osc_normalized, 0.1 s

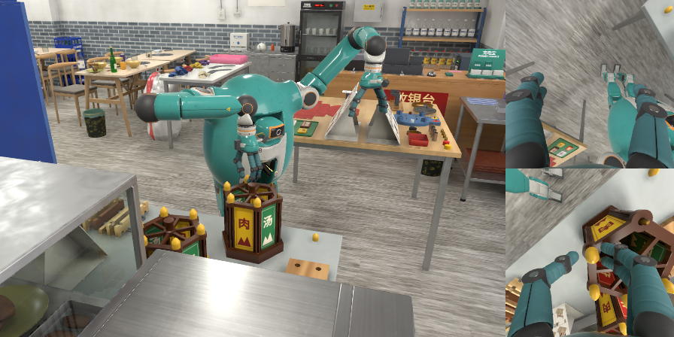R 388 -186 212, 5 -1 -100, 96 28 4, 32, tips 0 -25 145, 12 24 147, -12 25 147. L 340 328 370, 0 0 -100, 0 -100 0, 126, tips 0 75 145, 12 -74 147, -12 -74 147. Base. Camera 1507 -656 756, -84 37 -39, 40 92 0

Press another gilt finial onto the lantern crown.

[0.000, 0.000, 0.044, 0.000, 0.000, 0.000, 0.49, 0.000, 0.000, 0.000, 0.000, 0.000, 0.000, 0.000, 0.000, 0.000, 0.000, 0.000, 0.000, 0.000, 0.000, 0.000, -1.00, 0.000, 0.000, 0.000, 0.000, 0.000, 0.000, 0.000, 0.000, 0.000, 0.000, 0.000, 0.000]
